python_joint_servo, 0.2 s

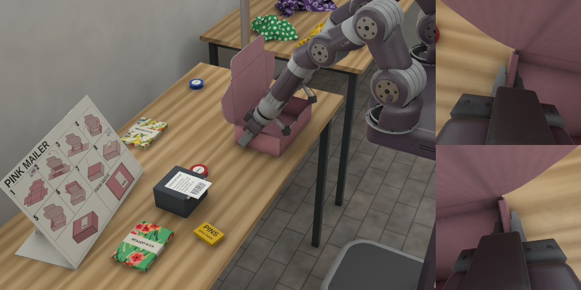R joints -12 29 87 35 -91 8 102, 527 -119 27, 50 -4 -86, -2 -100 3, 15. L joints -11 28 89 33 -84 8 93, 527 128 26, 50 5 -87, 2 -100 -5, 15. Torso joints 778. Base. Camera -181 1364 1076, 44 -67 -60, -85 -52 -5
right.servo_j([-0.213, 0.499, 1.527, 0.610, -1.586, 0.141, 1.772])
right.gripper.move(0.015)
left.servo_j([-0.197, 0.496, 1.559, 0.567, -1.468, 0.145, 1.630])
left.gripper.move(0.015)
torso.move(0.778)
base.move(0.000, 0.000, 0.000)

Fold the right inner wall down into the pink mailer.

right.servo_j([-0.216, 0.544, 1.548, 0.545, -1.598, 0.155, 1.787])
right.gripper.move(0.012)
left.servo_j([-0.199, 0.509, 1.613, 0.488, -1.492, 0.157, 1.651])
left.gripper.move(0.012)
torso.move(0.776)
